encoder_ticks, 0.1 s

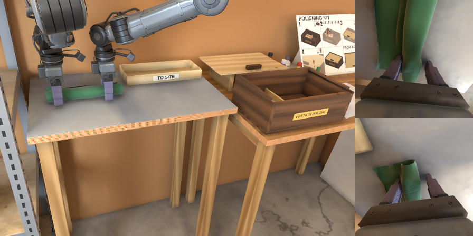R joints -3 -1 -42 74 9 -71 -41, 294 -5 876, 0 0 -100, -96 26 0, 62. L joints -10 -5 -12 80 21 -69 66, 338 153 876, 1 0 -100, -97 26 -1, 62. Torso joints 726. Base. Camera -614 392 1354, 67 -54 -51, -59 -80 6
2011,2042,1569,2886,2149,1236,1580,62,1938,1988,1908,2955,2285,1257,2804,62,726,0,0,2048

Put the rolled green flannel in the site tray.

2008,2041,1575,2887,2144,1236,1578,35,1939,1988,1907,2954,2287,1253,2804,33,726,0,0,2048
